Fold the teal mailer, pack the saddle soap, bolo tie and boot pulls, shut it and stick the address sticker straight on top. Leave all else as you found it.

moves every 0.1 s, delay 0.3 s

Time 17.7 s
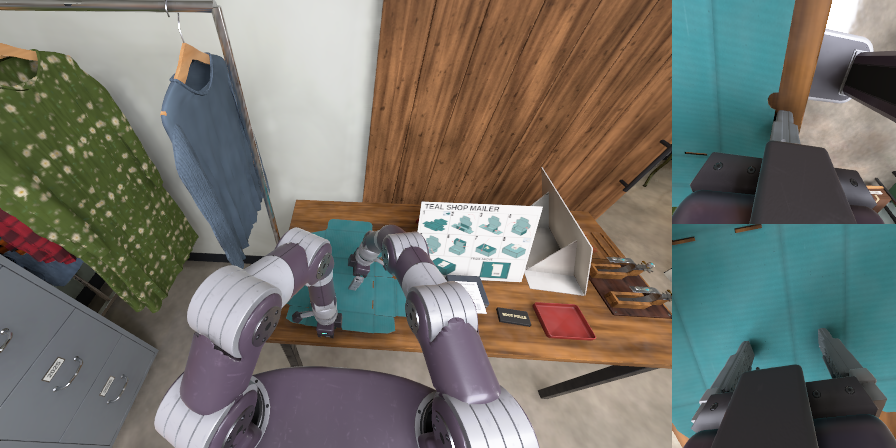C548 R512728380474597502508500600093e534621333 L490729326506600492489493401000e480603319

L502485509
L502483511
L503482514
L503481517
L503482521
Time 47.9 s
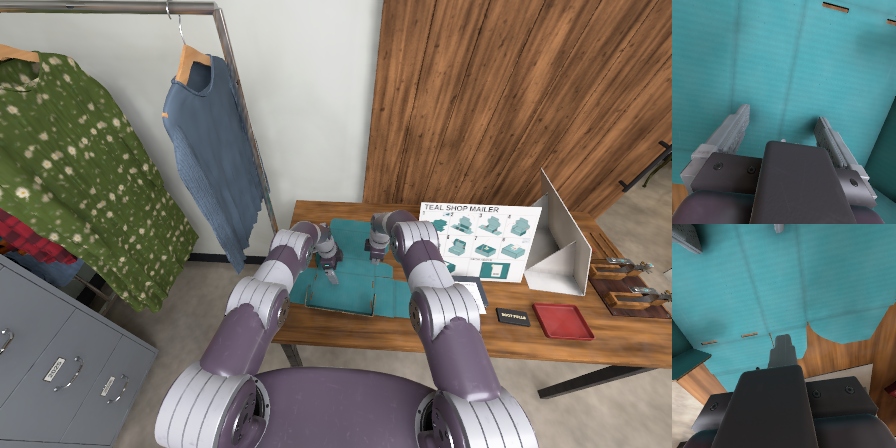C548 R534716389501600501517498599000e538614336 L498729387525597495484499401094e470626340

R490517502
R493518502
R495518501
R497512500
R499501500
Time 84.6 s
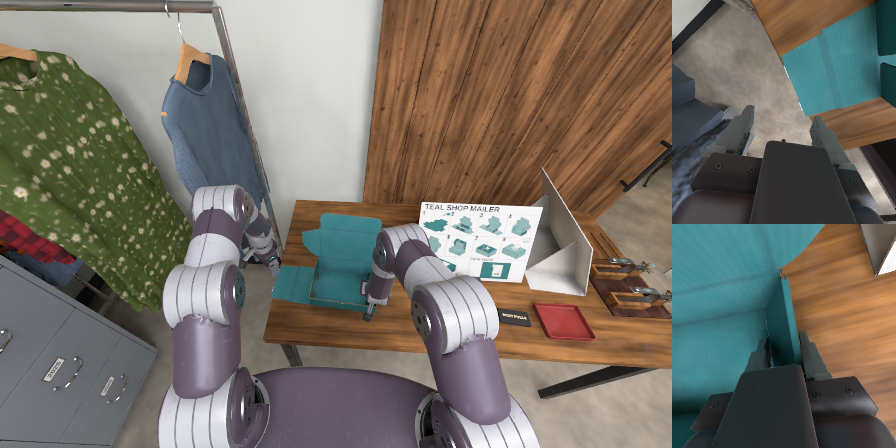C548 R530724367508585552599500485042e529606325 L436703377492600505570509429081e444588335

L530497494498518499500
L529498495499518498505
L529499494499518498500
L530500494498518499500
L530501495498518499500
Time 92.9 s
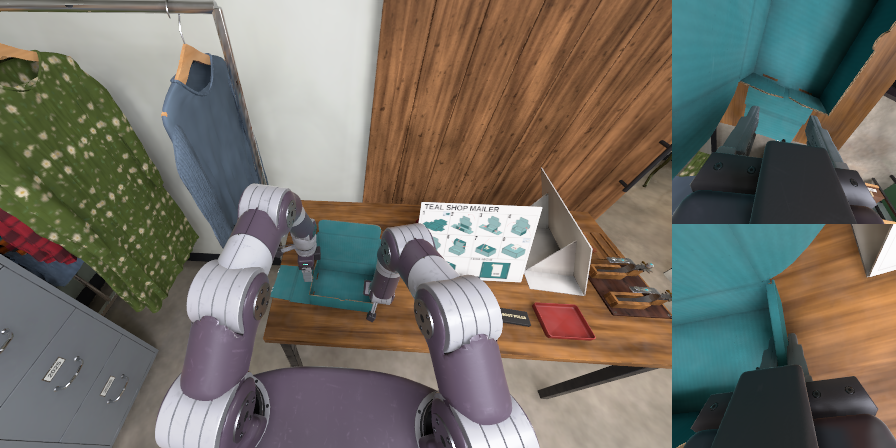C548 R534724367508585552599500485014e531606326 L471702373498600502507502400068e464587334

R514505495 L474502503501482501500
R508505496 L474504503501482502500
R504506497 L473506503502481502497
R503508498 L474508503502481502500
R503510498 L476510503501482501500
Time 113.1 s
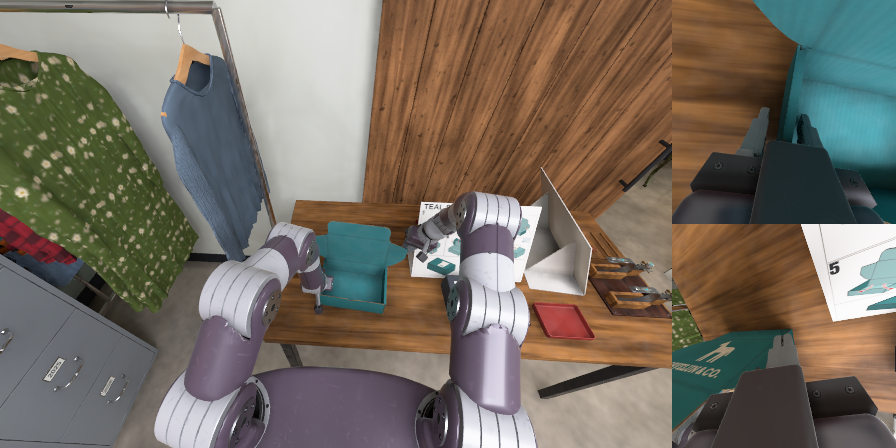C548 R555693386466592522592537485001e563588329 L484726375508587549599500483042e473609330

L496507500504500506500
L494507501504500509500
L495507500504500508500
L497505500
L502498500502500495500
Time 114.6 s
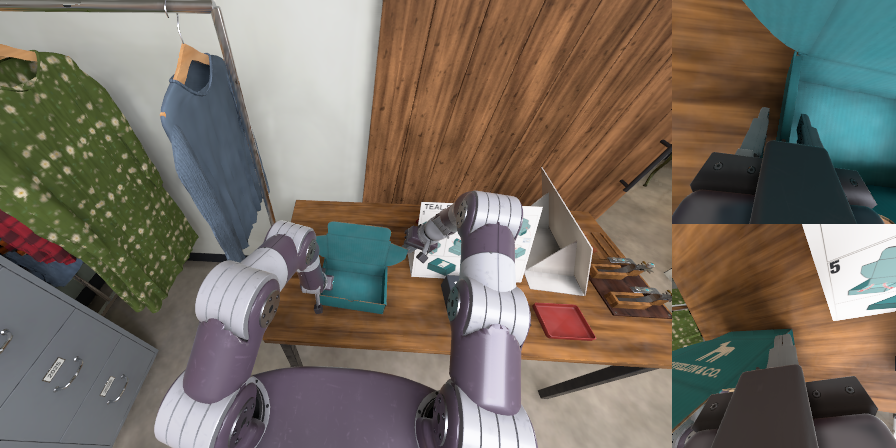C548 R555693385466592522592537485000e563587327 L484724374508586551599501483042e473607328

R475500482504501503500
R471500487506502502500
R471500492508503500500
R474499497508504498500
R477499501507504497500 L498507498499499501504
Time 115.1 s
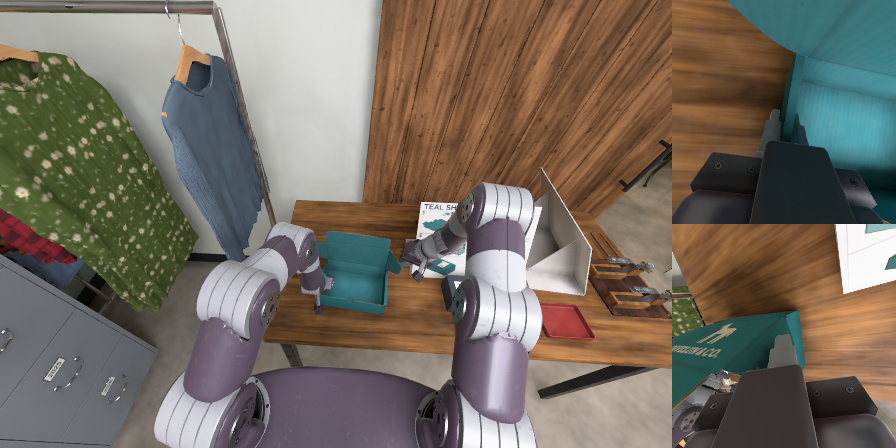C548 R549693372464589527590541485000e561580325 L484725375510585551598500482014e473608329

R478500505505502497500
R477500509503500498500
R480499515502500498500
R483499519501500498500
R487499522500500499500
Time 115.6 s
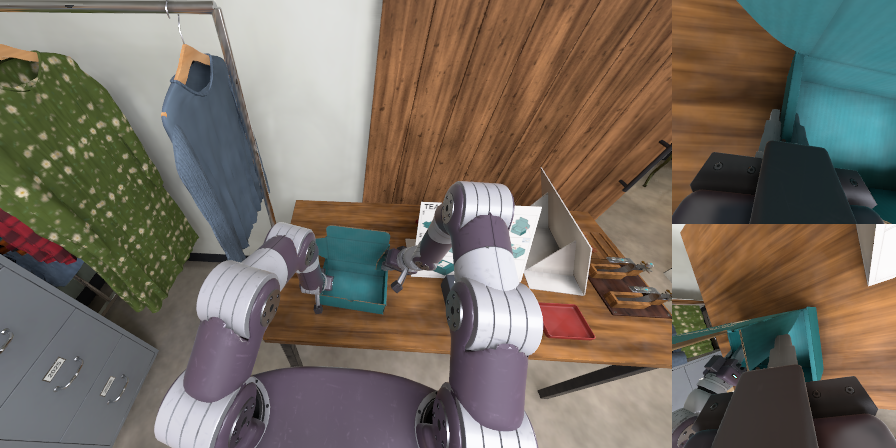C548 R537693370469586540590540484000e551578324 L484725375510586551598499482014e472608329

R491499523
R496498521
R499498517
R500498511
R499499502
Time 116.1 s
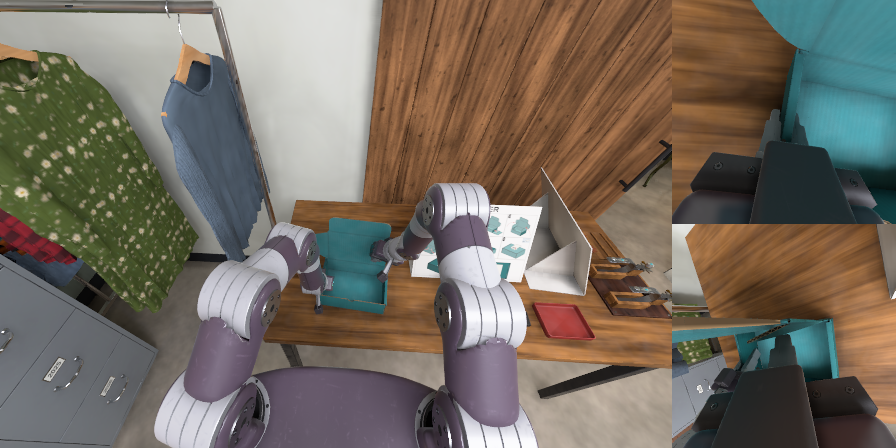C548 R529693380472587542591537484000e545580326 L484725375509586551598500482013e473608329

R497500484
R495500470500500499510
R496500472499500496508
R498501482498500492500
R499501488498500489500
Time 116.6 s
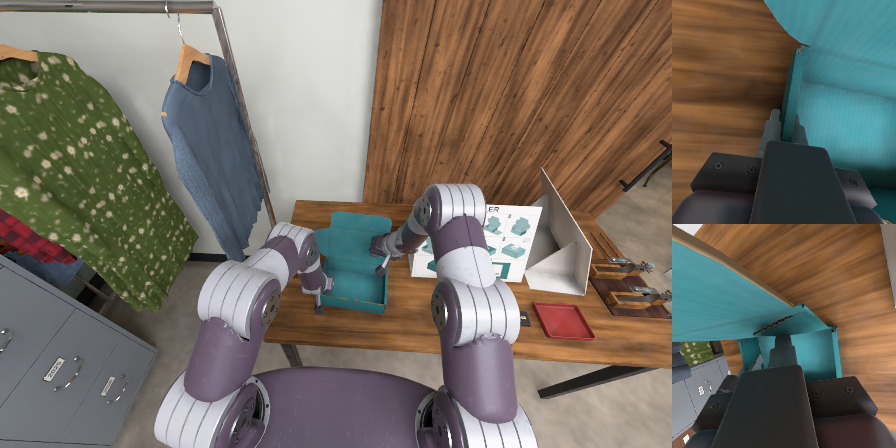C548 R528693382472586542591538484000e544581327 L484725375509586551598500482013e473608329

R500501487497499489516
R501502477492499490500
R502504468488500490526
R504504467488500490500
R505503471490500492500
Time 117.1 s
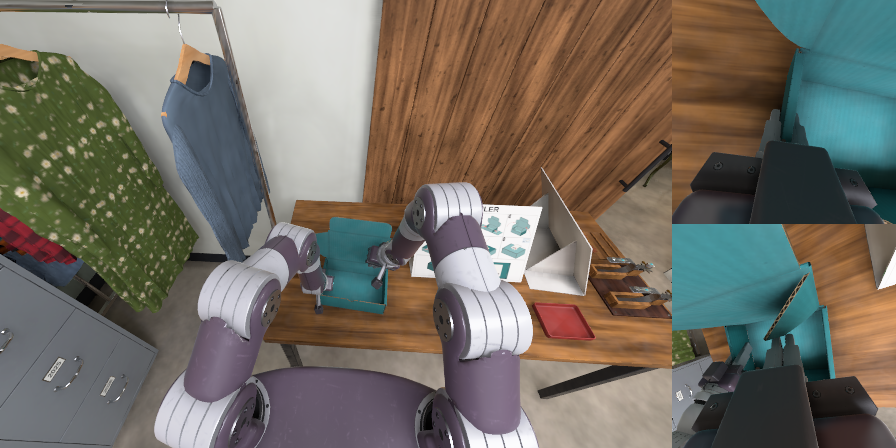C548 R527694372484591539596524484013e539577322 L484725375509586551598500482013e473608329

R506503474492500492500
R507505476492500492517
R516513481489500491500e499509508
R524523486485500491504
R520532492484500494500
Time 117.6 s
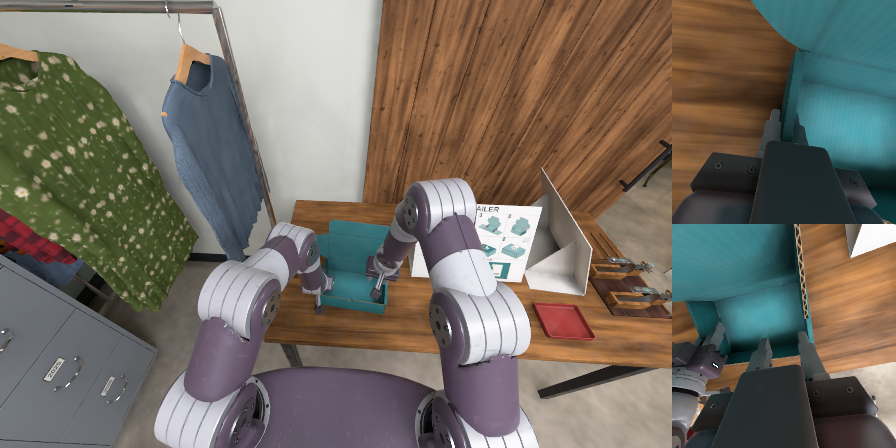C548 R530695358498597522598506481039e534574320 L484725375509586551598500482013e473608329

R511536495486499498500
R503534497492499502500
R501528498497500505500
R500520499499500506500
R500514500500500507500
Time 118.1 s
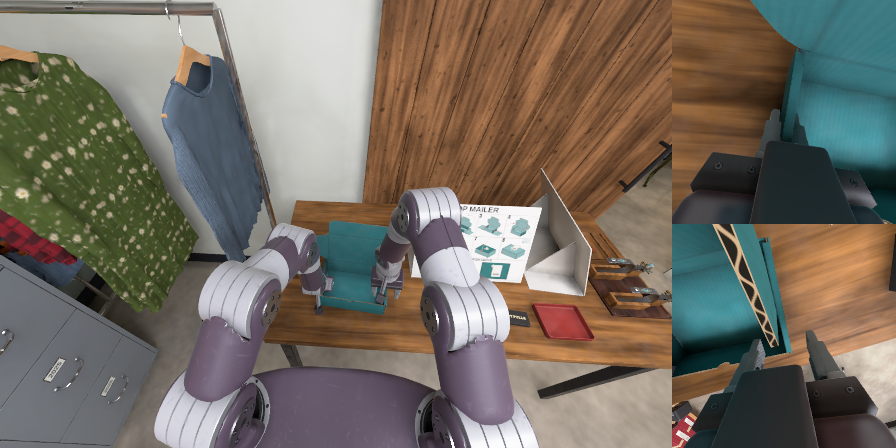C548 R538709351509600498598491483060e535585328 L484726374509586551598500483013e473609328

R500507500
R500502500
hold
R499499500500500500460
R500499499500500500460
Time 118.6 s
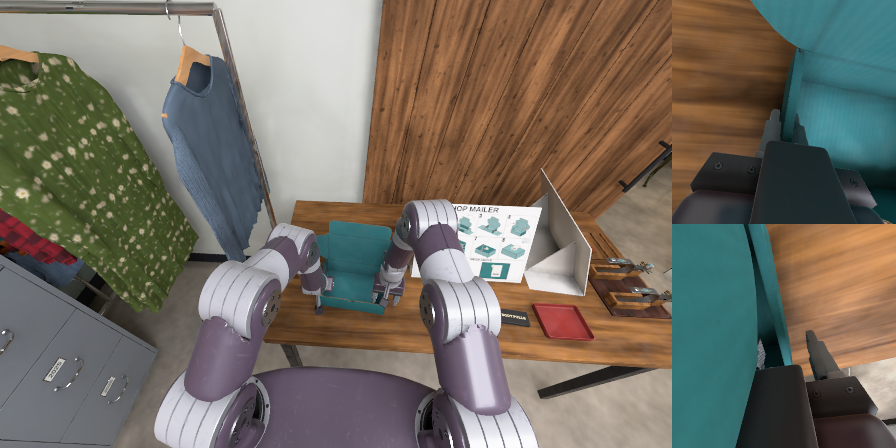C548 R538719351500600495599500483060e540595332 L484726375509586551598500482013e473609329

R500500499500500500465
hold
R499500500
hold
R499500500500500500495
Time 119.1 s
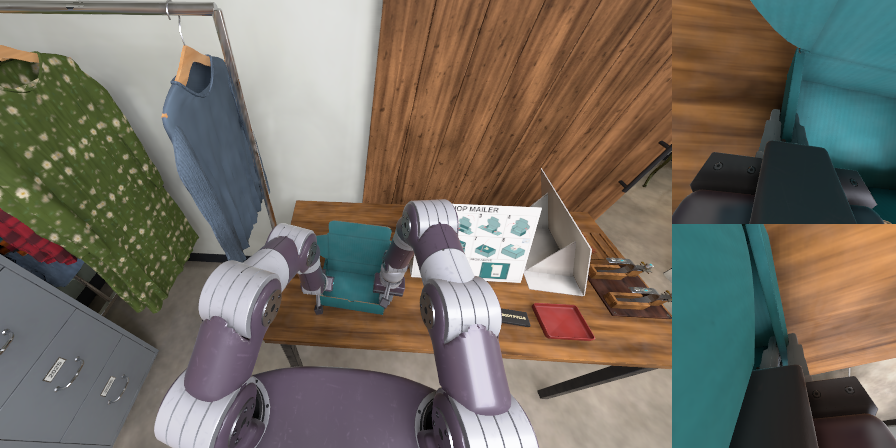C548 R538719351499600495599500483014e540595332 L484726375509586551598500482013e473609329

hold
hold
L500504498500500500540
L500504498500500500540
L500504499501500500536
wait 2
L499503499
hold
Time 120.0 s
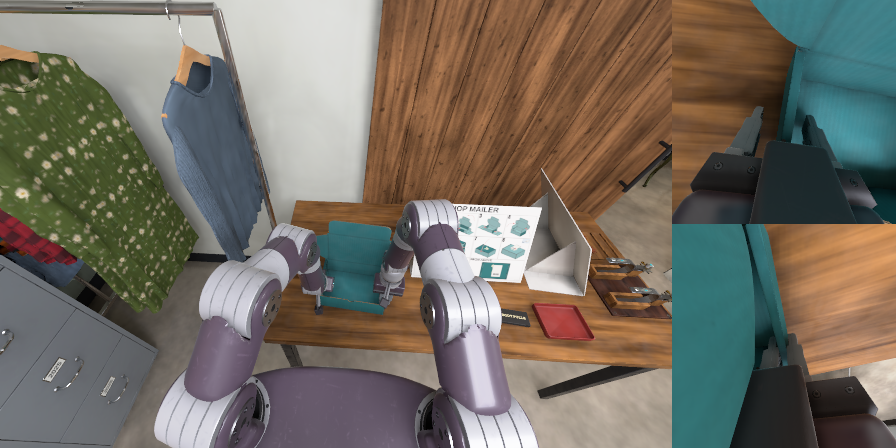C548 R538719351499600495599500483014e540595332 L484727375509586550598500482060e473609329

hold
L499496499
L499483499
L500466500
L500453499
L493455503498500502494
L481466510495500506500
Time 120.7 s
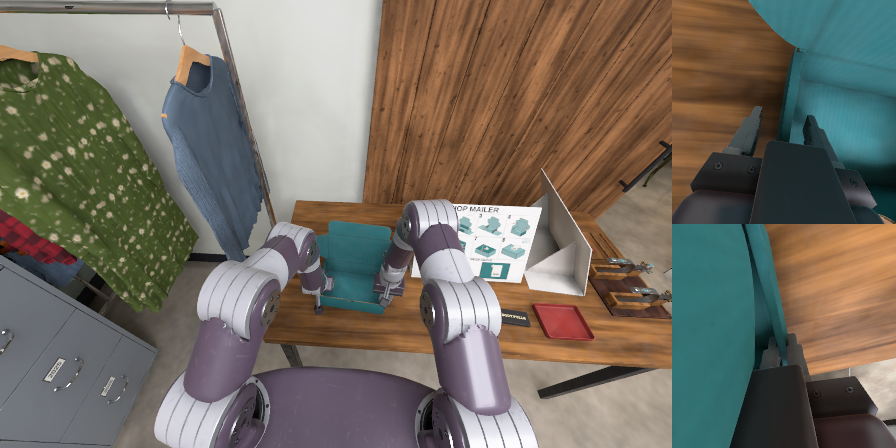C548 R538719351499600495599500483014e540595331 L484725374508586550598501482060e473607328

L469474517491500506487
L463476520488501502500
L466478521488501496486
L474483519490500492500e469499500
Re500502501 L480486517492500490500e473507500
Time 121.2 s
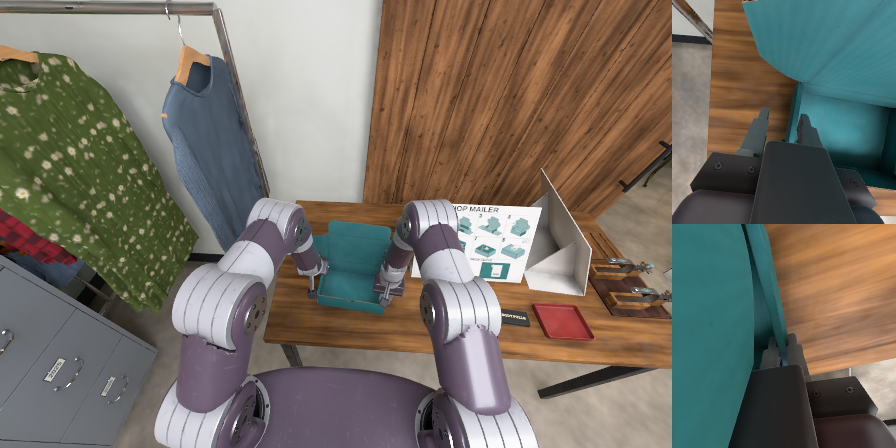C548 R538719351499600495598500483014e540595332 L477705378504589545598505482041e468588327

L484487517493500489500
L490489524493501488486
L498492537491501487500
L511495536489501491493
L525498519488501500500
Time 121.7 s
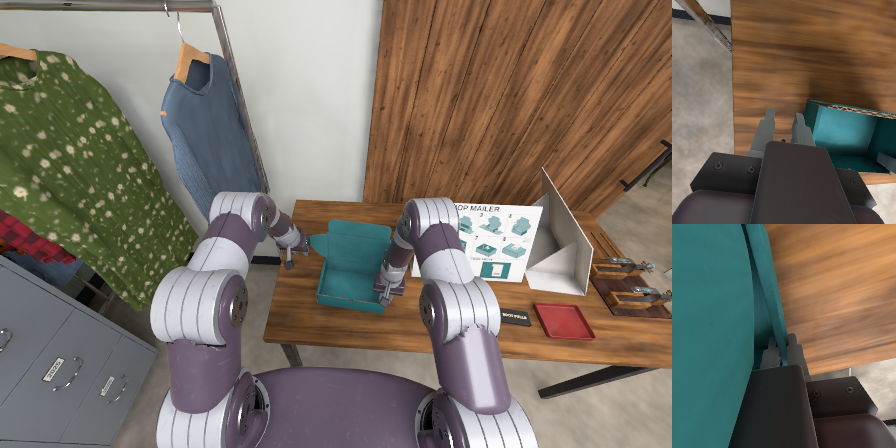C548 R538718350499600495599500483013e540594331 L465695389517594529598488481027e453586328

L531499503491500502500
L525498495496500497500
L516499492499500491500
L512499492500500489500
L507500486500500491495
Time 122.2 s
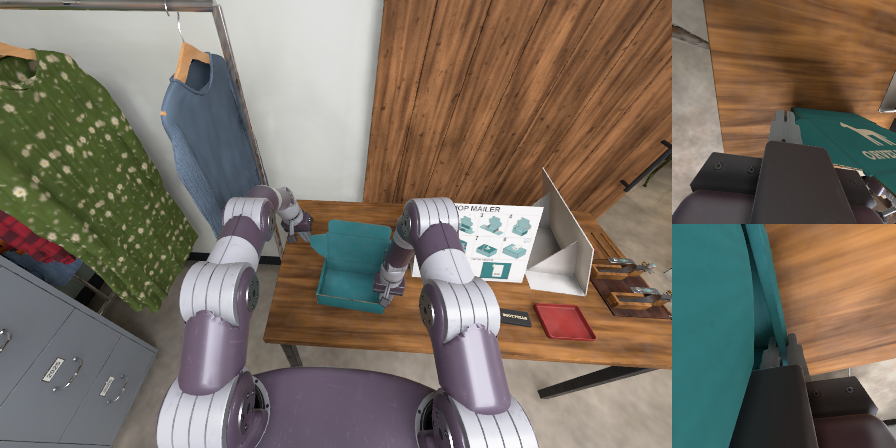C548 R538718350500600495599500483014e540593331 L472693400526596510596476484002e454598337

L499500475
L496499469501500498500
L499499469501500497500
L506500471501499496500
L513500473502499496500
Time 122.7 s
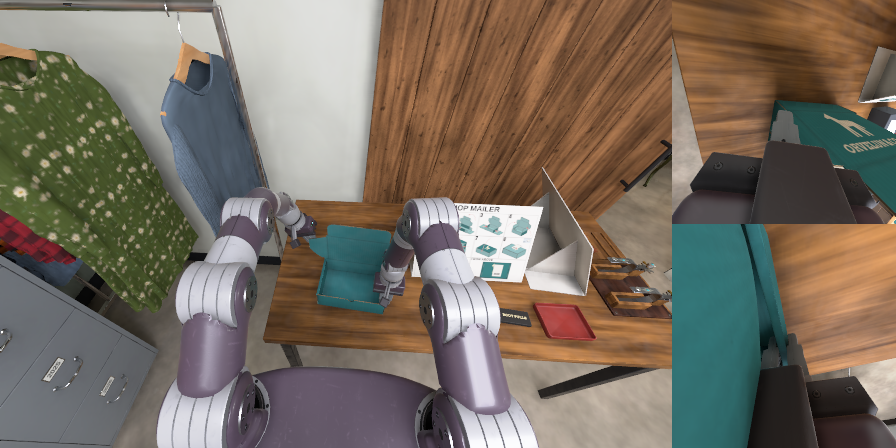C548 R538718350500600495599500483014e540594331 L477693394539592509592463484000e453595335

L520500476504498497500
L524499481507497497500
L525499486508497498500
L522499491508497500500
L523501494506498501500
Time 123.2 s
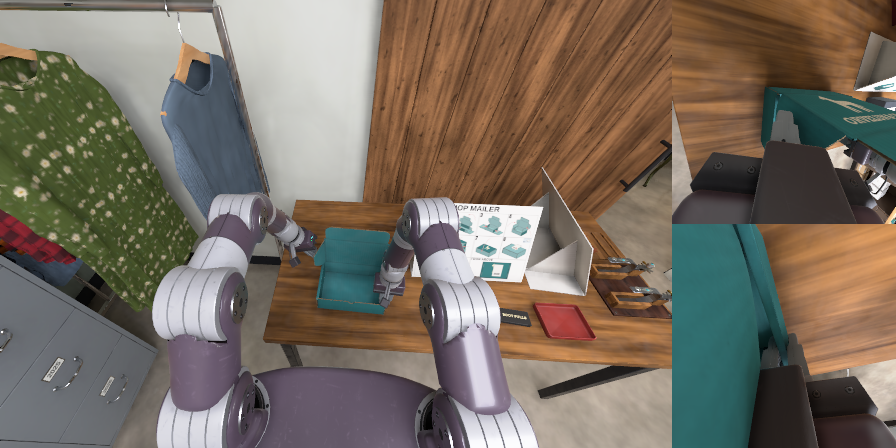C548 R538718350500600495599500484014e540594331 L481693381544589515590458485000e453588328

L523500500505499501500
L523499505503499501500
L522499510501500502500
L520499514
L516499518
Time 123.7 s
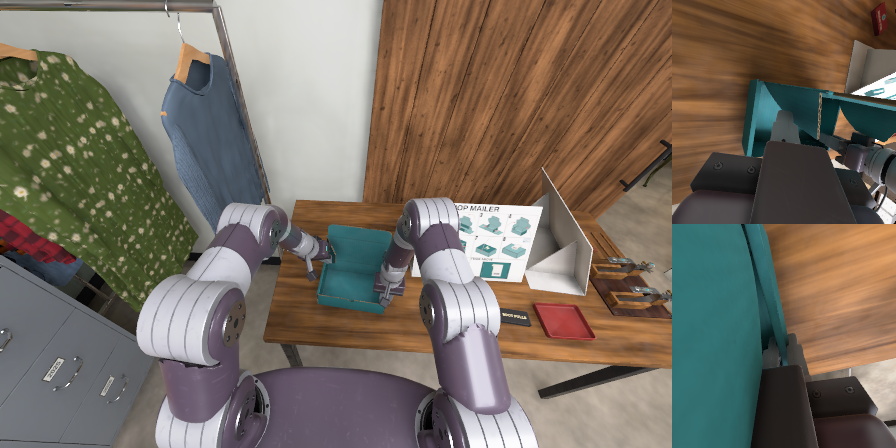C548 R538718351500600495598500483014e540594332 L492693377542586528591461484000e460587321

L512499519
L508498517501500500500
L505498512
L502498506
L499499492
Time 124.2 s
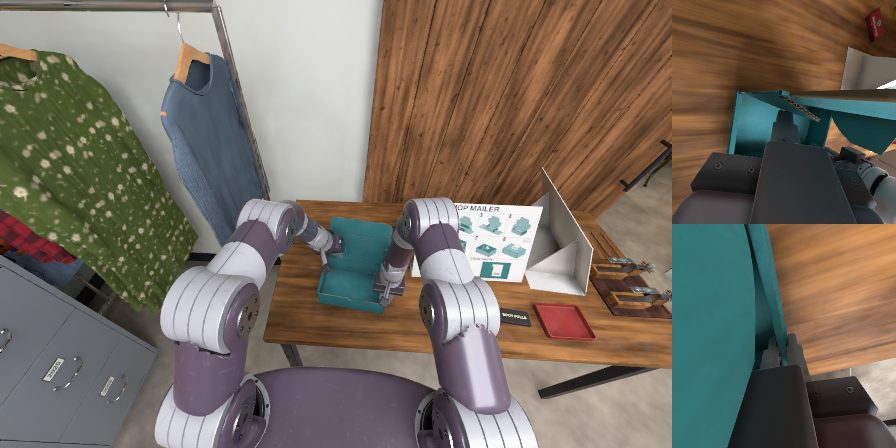C548 R538718351499600495598500482014e540594331 L501693385540587529591463484000e466589325

L496499475
L493500466498500502500
L492500468495501506500
R500500499501499500540 L490500469492502510510
R500500499501499500540 L486500464491503512507
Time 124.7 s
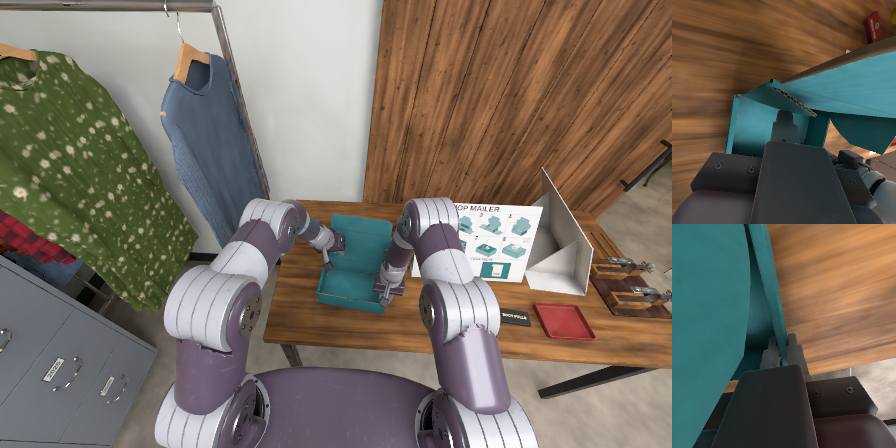C548 R538718350499600495598500482014e540594331 L501693383540587530592463484000e466589324

R500500499500500500540 L480498459490502512521
R500499499500500500517 L474494456490502512500
R500491499 L465490461490502512534
R500478499 L457486471490502512500
R500464499 L454484480490502512519
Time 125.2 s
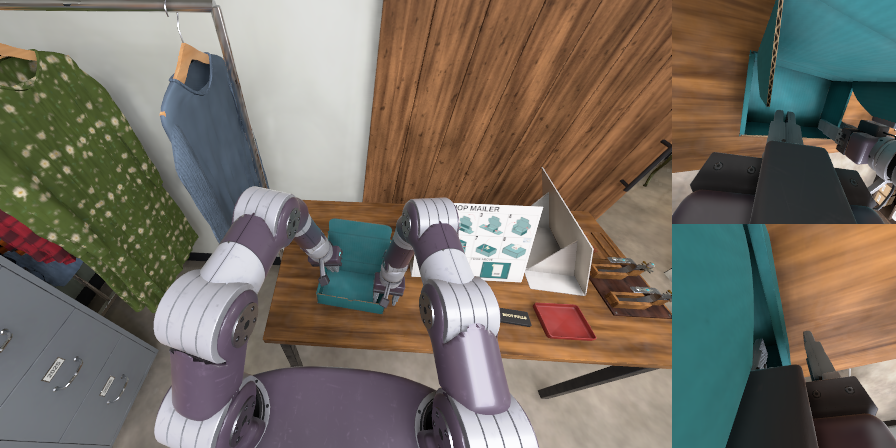C548 R538718350499600495598500483054e540594331 L494693366526595518596476485008e468578321

R500454499 L455484486490502512500
R504452494500500500510 L460485490491502511519
R513459485 L467487493494501509500
R520465478499500500509 L478491495496501506500
R523467476 L489495497
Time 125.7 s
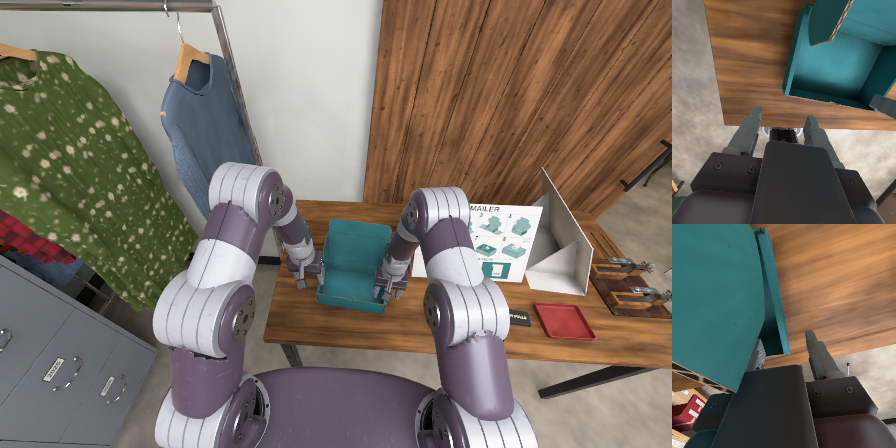C548 R538708350499600496599500483060e540582327 L477686354509600503598491484061e463566320

R521470477
R518475481
R512483486
R505492493
hold
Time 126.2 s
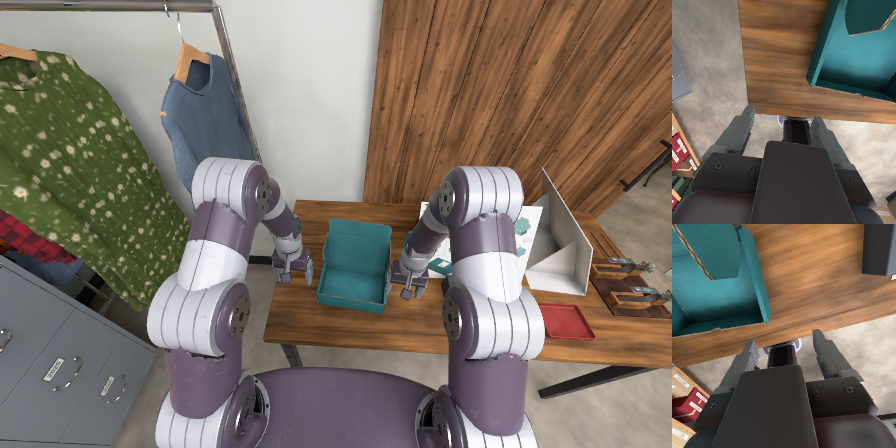C548 R547686341499600496599500483079e547564316 L465682352499600495598500483080e459564320

R500499499
hold
R500494499 L500495499
R500486499 L500486498
R500477498 L500476498
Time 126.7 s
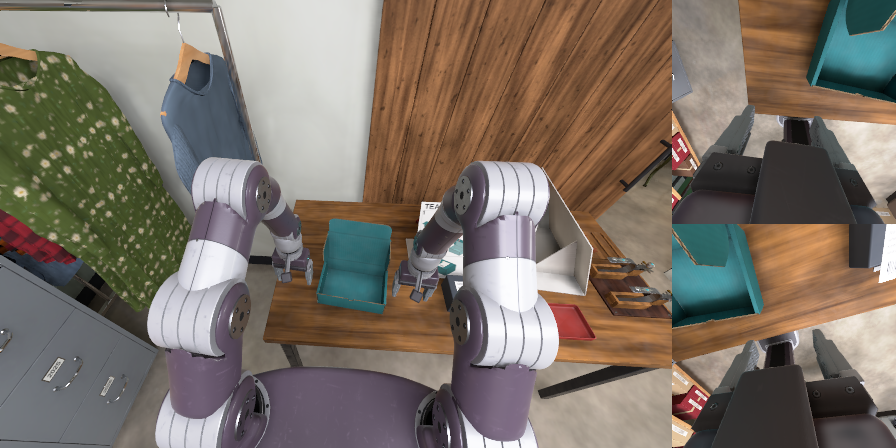C548 R550682338499600495599500483079e549560312 L465682352499600495598500483080e459564320

R500468498 L500468498
R500461499 L500462499
R500457499 L500457499
R500456499 L500455499
R500459499 L500458498
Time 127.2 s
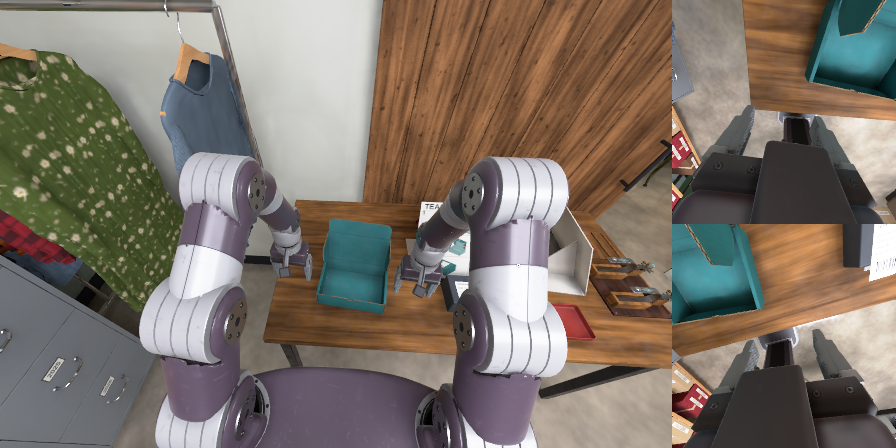C548 R550673338499600495599500483079e548554306 L465673352499600495598500483080e459558315

R499464499 L500464499
R499471499 L500471499
R500480499 L500480500
R500490499 L500490500
hold
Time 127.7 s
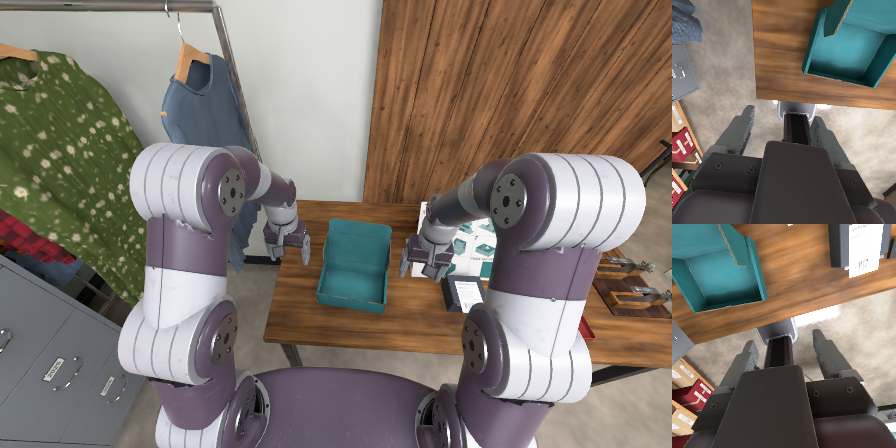C548 R550652338499600496599500483079e547544292 L465652352499600495598500483080e457548303

hold
hold
hold
hold
R499499498 L500499498
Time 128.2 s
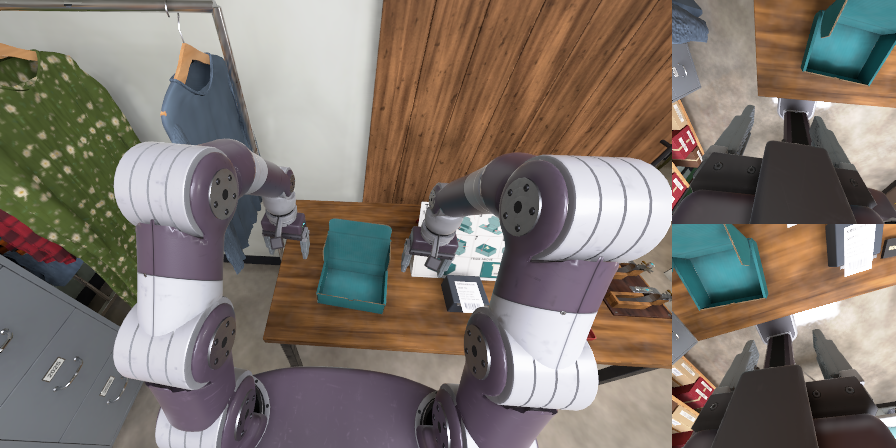C548 R550647338499600495599500483079e547543289 L465647352499600495598500483080e456547301

hold
L500500498
hold
hold
hold
B504497502
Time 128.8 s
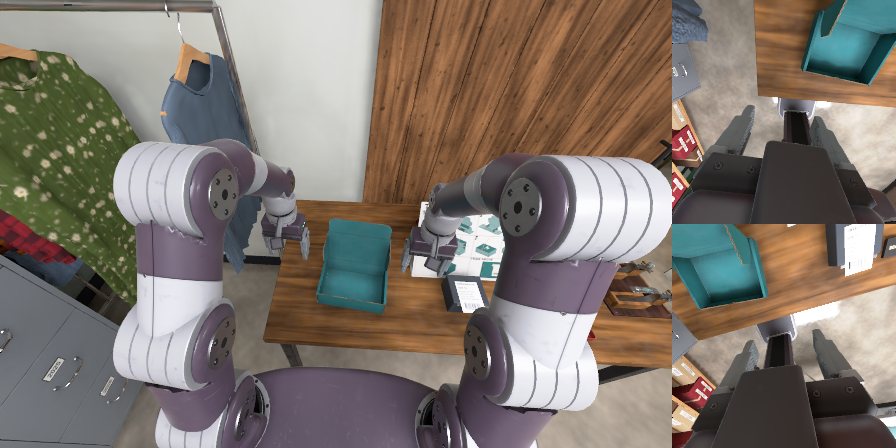C548 R550647338499600495599500483079e547543289 L465647352499600495598500483080e456546301

B511490506
R501500500 B520482511
B529476515
B536470519
B542465522
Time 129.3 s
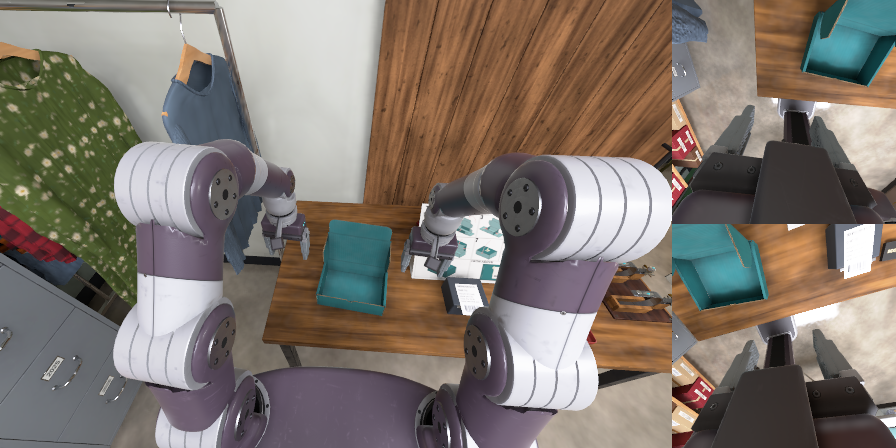C547 R550647338500600495599500483079e548543289 L466647352499600495598500483080e457547302

B548460526
B551458527
B553456528
B554456528
B553457528
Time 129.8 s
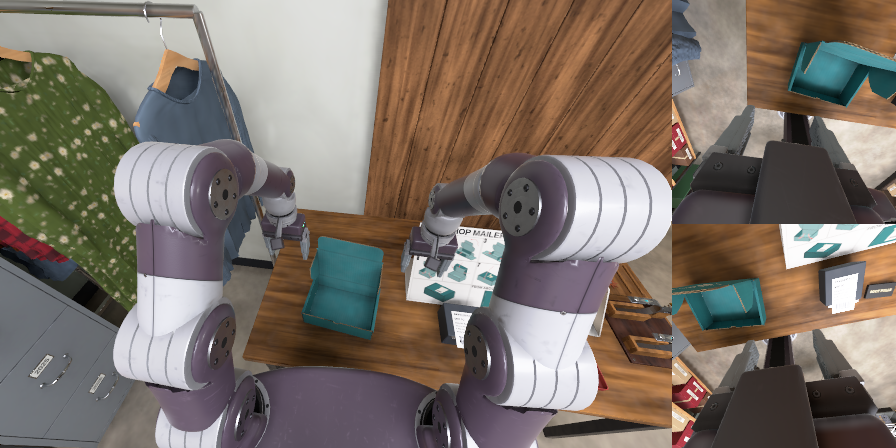C548 R550647338499600495599500483079e547543289 L465647352499600495598500483080e457547301

B550459527
B546462525
B541466522
B534471518
B527477514
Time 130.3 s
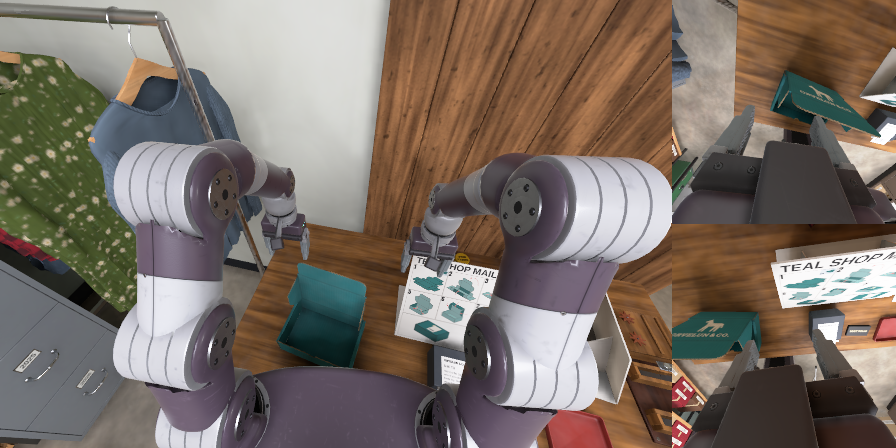C548 R550647337499600495599500483079e546543288 L465647352499600495598500483080e456546300

B519484510
B509492505
hold
hold
hold
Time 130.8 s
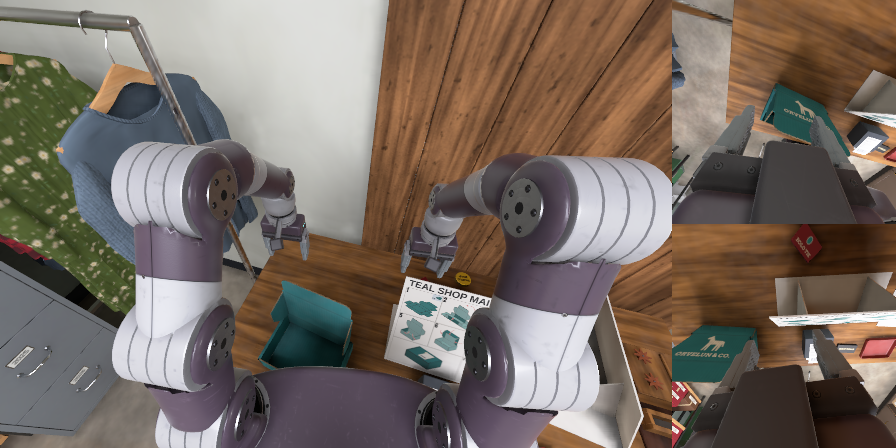C548 R549647337499600495599500483079e545543287 L464647351499600495598500483080e455546299

hold
hold
hold
hold
hold
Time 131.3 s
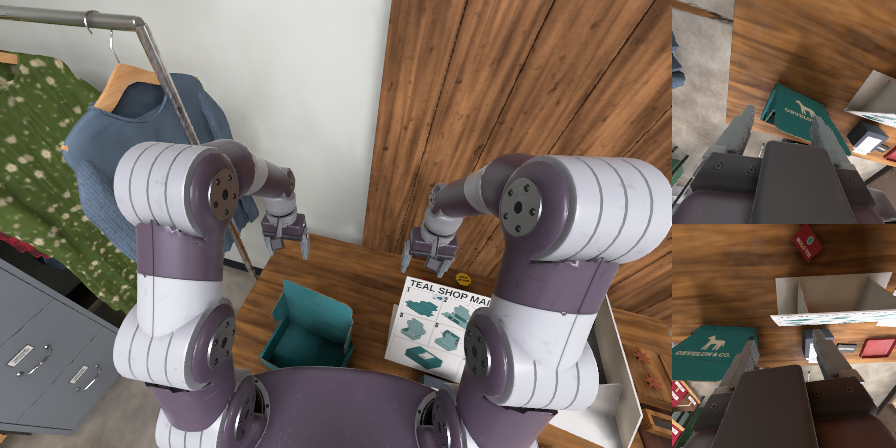C548 R550647338499600495599500483079e547543289 L465647352499600495598500483080e457546301

R506504502502499500503
R515511508504499499500
R523517512504499499500
R528521515505499499500
R533525517505499499500
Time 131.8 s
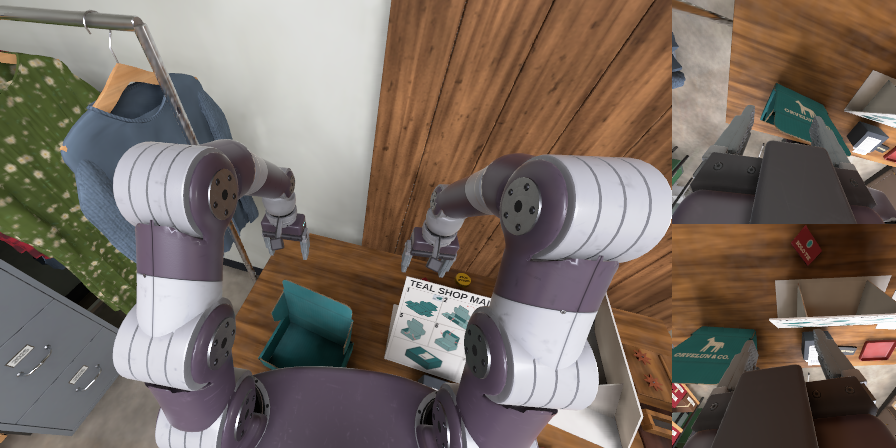C548 R552648339499600497599500484082e547543290 L465647352499600495598500483080e457546301

R536527518505499499500
R538528519505499499503
R538529520505499499500
R538529520506499499500
R538529519506499498500
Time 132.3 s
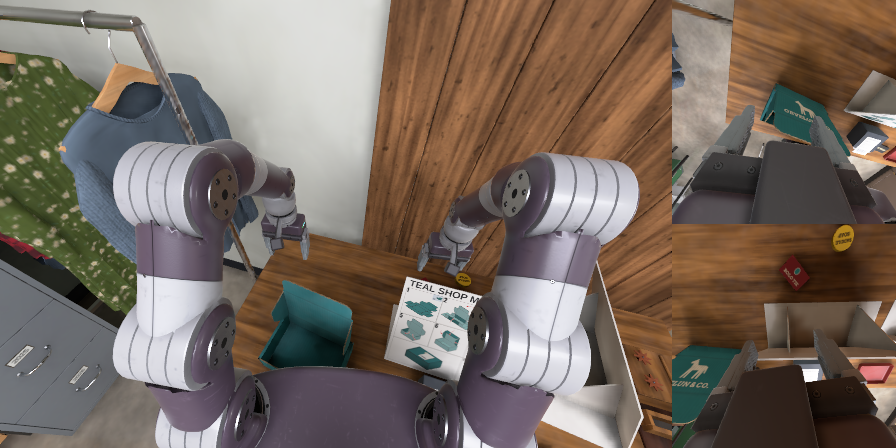C548 R566660346500600503599501485082e555550299 L465647352499600495598500483080e456546300

R538528519506499498500
R538528520505498498503
R537528520505498499500
R537528520506499499500
R538528520506499498500
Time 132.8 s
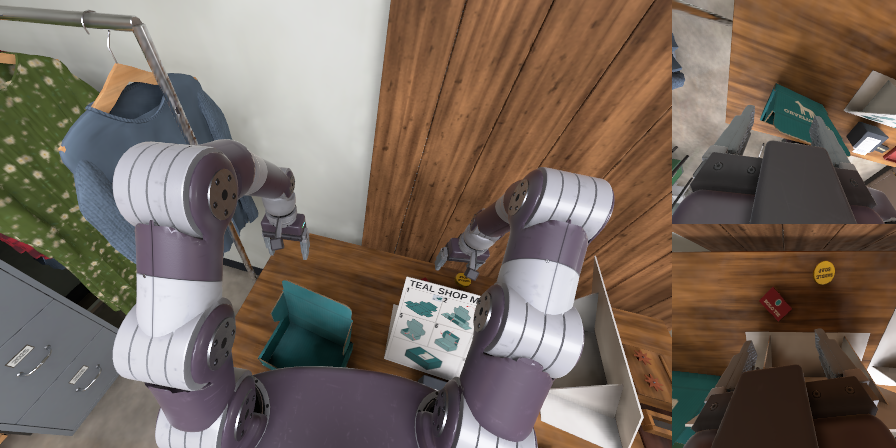C548 R587677358501599513599501488088e568563310 L465647352499600495598500483080e456546300

R538528519505499498500
R537529519505499499500
R535529519506499499500
R530529516506499498500
R524527513505499498500
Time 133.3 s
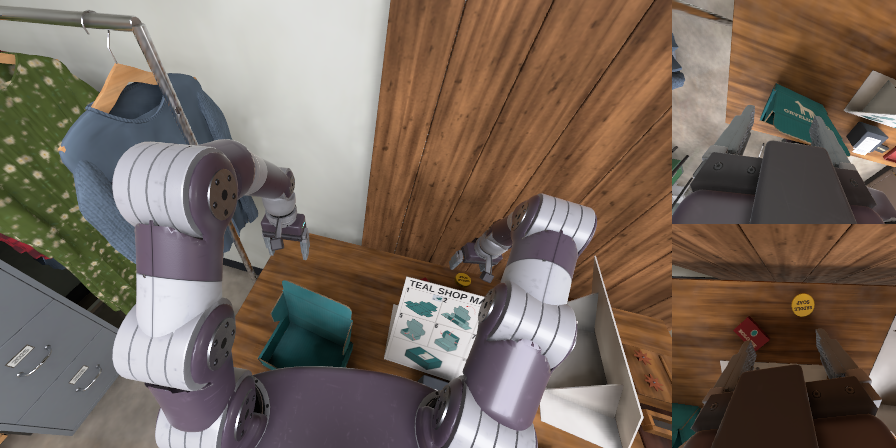C548 R607692368501598520600501491088e581581317 L465647352499600495598500483080e456546300

R514524508
R505520503
R500512500
R499504499
hold
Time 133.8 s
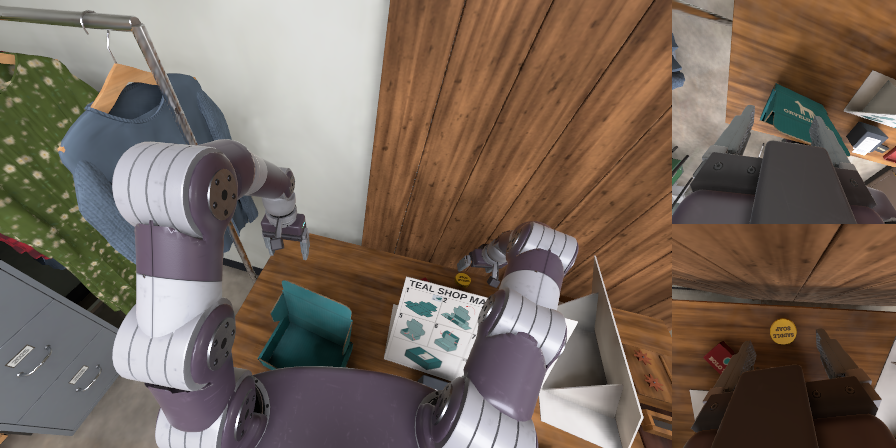C548 R619707375502596526600500492088e589601319 L465647351499600495598500483080e456546300

hold
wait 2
R499498500
hold
R499498500
hold
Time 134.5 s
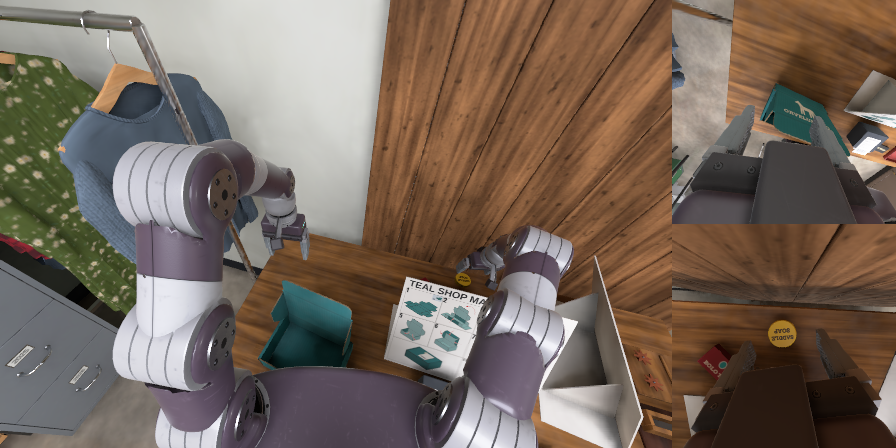C548 R619709375502596527600500492088e590604319 L465647352499600495598500483080e456546300

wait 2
R497505501
R495513502
R495522502
R497527501501500500500
R498527500
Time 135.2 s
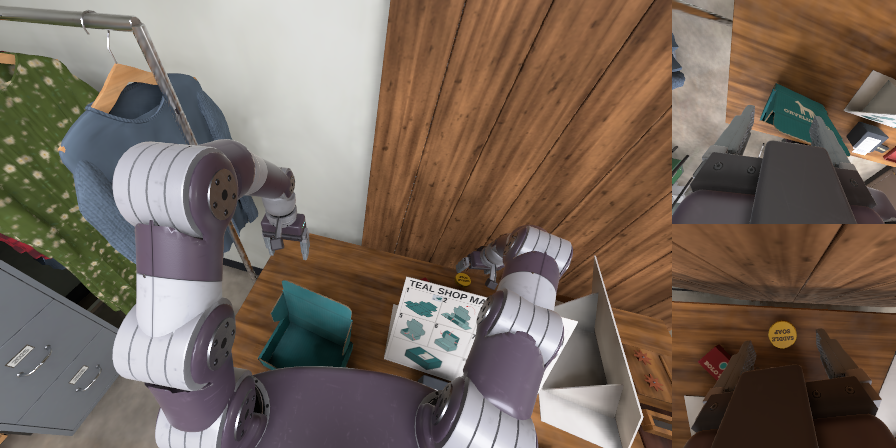C548 R619710376502596527600500492088e590605320 L465647352499600495598500483080e456546300

R499523499
R499517499
R499512499
hold
R499501499
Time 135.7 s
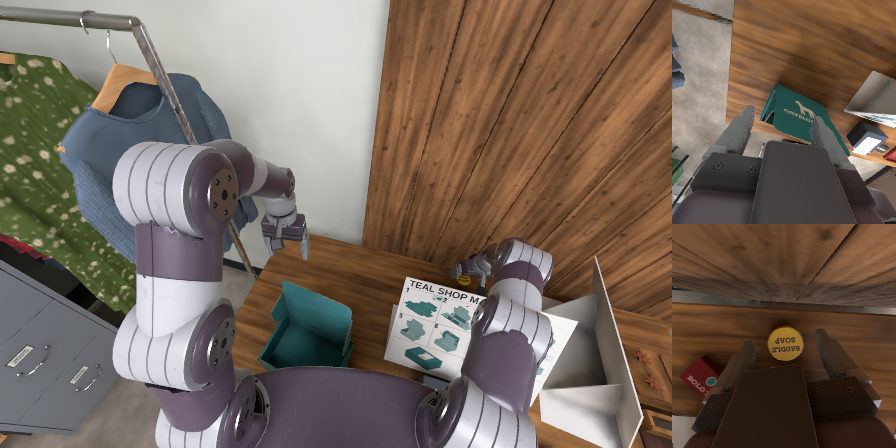C548 R618723376502596527600500492088e589617321 L465647351499600495598500483080e456546300

hold
R499499499500500500460
R499498499500500500460
R499498499500500500460
R499499499500500500490
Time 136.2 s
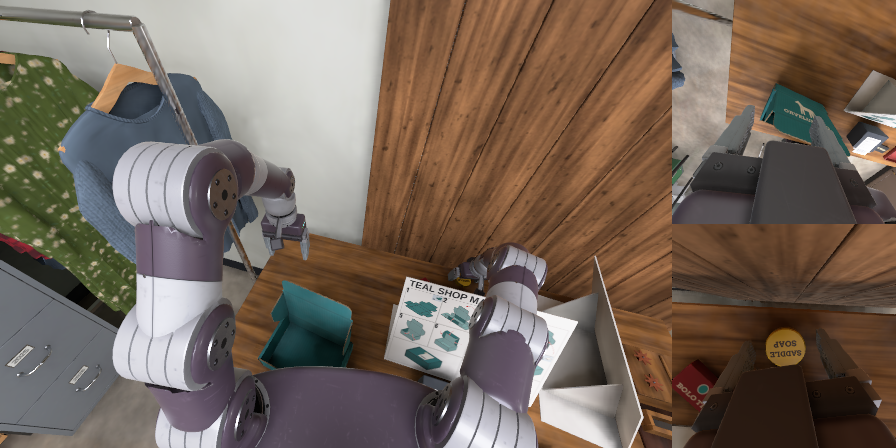C548 R618727376502596528600500492088e589621321 L465647352499600495598500483080e456546300

R500499499500500500490
R500498499500500500490
hold
hold
hold
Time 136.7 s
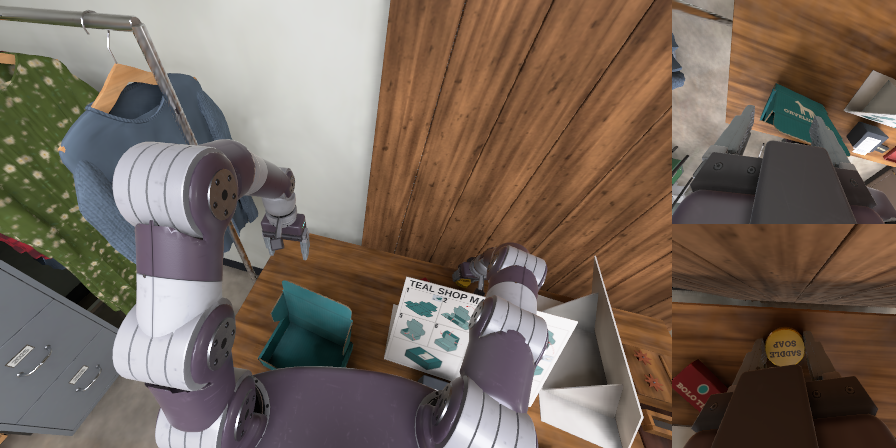C548 R618727377502596527600500492054e589621321 L465647352499600495598500483080e456546300

hold
R498489499
R499478499
R499466499
R499458499
R497451498
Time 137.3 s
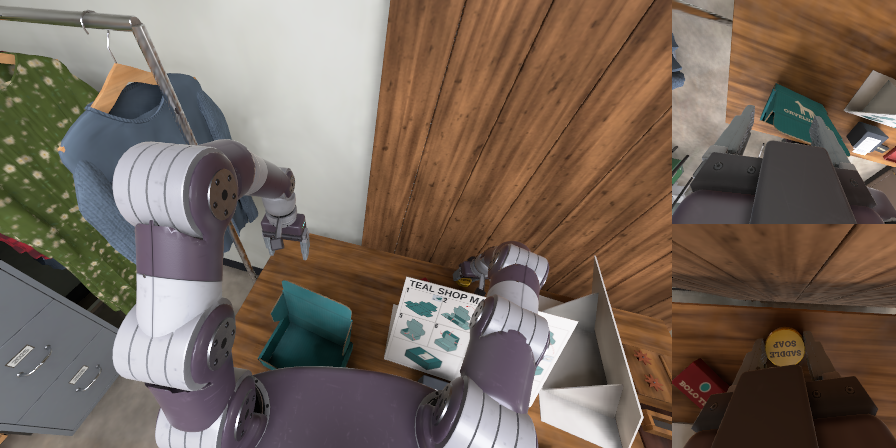C548 R618724377502596528600500492054e589619320 L465647351499600495598500483080e456546300

R495448497
R491446495
R485448492
R476452489
R468457485
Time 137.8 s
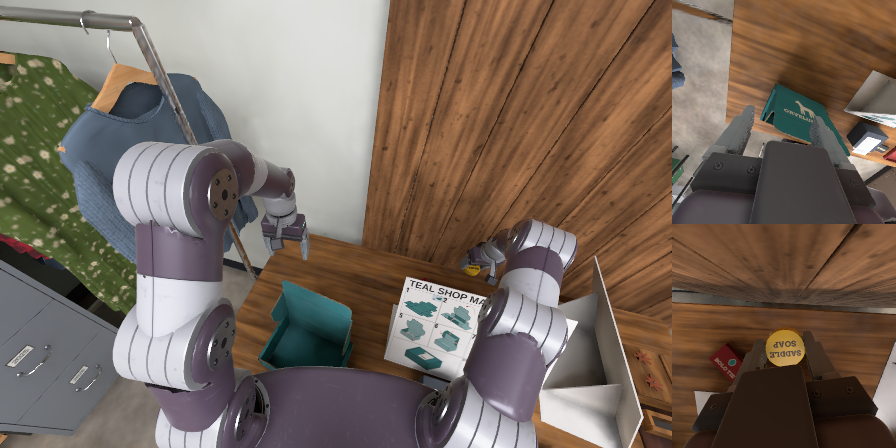C548 R617704376502596528600500492054e588599319 L465647351499600495598500483080e456546300

R461463482
R458468481
R456471480
R456472480
R456472479
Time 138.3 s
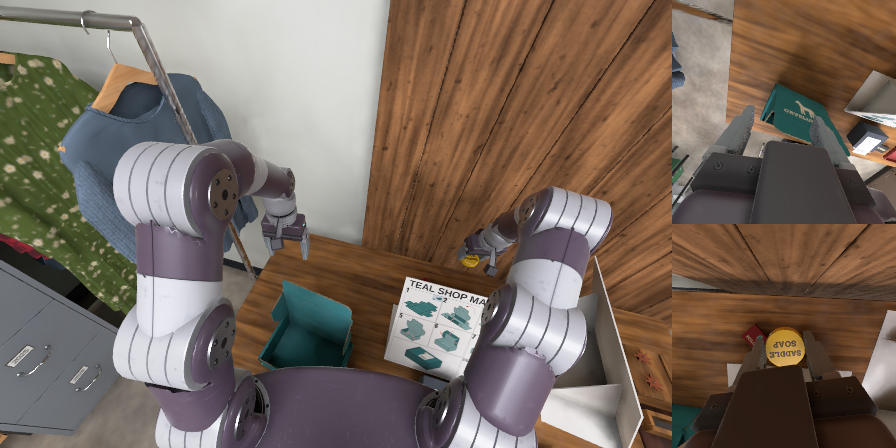C548 R603679370503596528600499492054e579574313 L465647352499600495598500483080e456546300

R456472480
R455472480
R455473480
R455473479
R457473480500500501500
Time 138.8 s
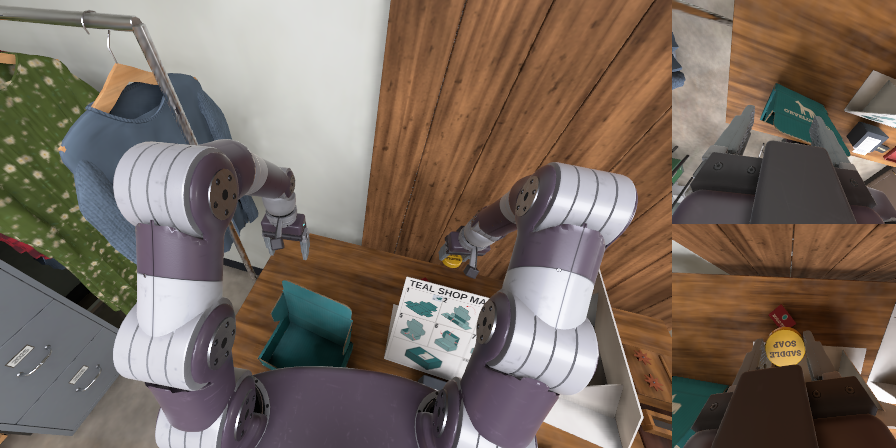C548 R581665360503596528600499492054e564557304 L465647352499600495598500483080e456546300

R460474481
R463477483
R469481486
R477485489
R486491493
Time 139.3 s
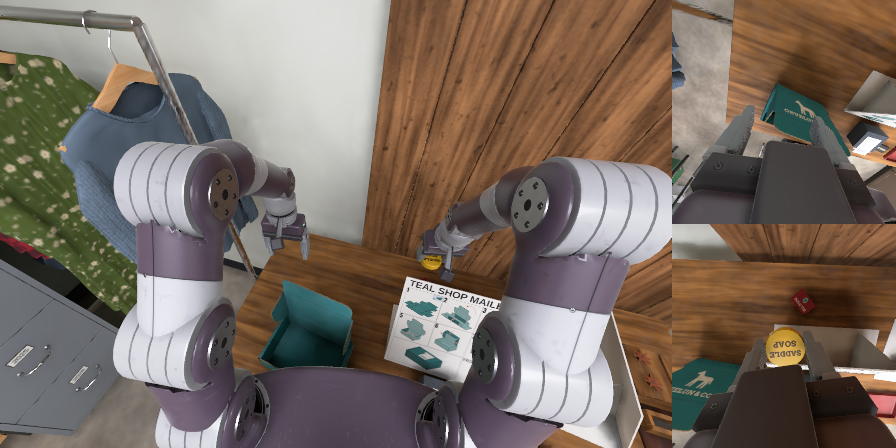C548 R561653351503596528600499492054e551545290 L465647352499600495598500483080e456546301

hold
hold
hold
hold
hold
